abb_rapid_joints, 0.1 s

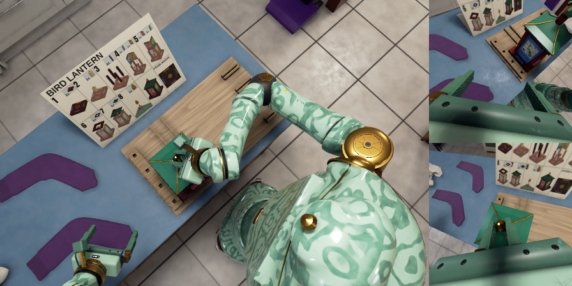R joints 73 15 -66 124 92 -138 123, 442 -2 1133, 61 17 -77, 26 -96 0, 21. L joints 54 66 -42 108 122 -84 -6, 478 265 1097, 27 -57 -78, -90 -44 1, 110. Torso joints 392. Base. Camera 278 56 1938, 12 -19 -98, -84 -54 0
T_ROB_R: MoveAbsJ [73.1,15.1,-65.7,123.6,92.3,-138.1,122.9], vmax, fine, tool0;
T_ROB_R: g_MoveTo 21.4;
T_ROB_L: MoveAbsJ [54.2,65.6,-41.7,108.3,121.8,-83.9,-6.2], vmax, fine, tool0;
T_ROB_L: g_MoveTo 110.0;
Set_torso [391.6];
Set_base [0.0,0.0,0.0];

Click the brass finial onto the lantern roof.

T_ROB_R: MoveAbsJ [72.0,15.2,-65.9,123.2,91.0,-137.3,121.8], vmax, fine, tool0;
T_ROB_R: g_MoveTo 0.0;
T_ROB_L: MoveAbsJ [54.3,65.4,-41.7,108.1,121.8,-84.1,-6.2], vmax, fine, tool0;
Set_base [0.2,-0.2,0.0];
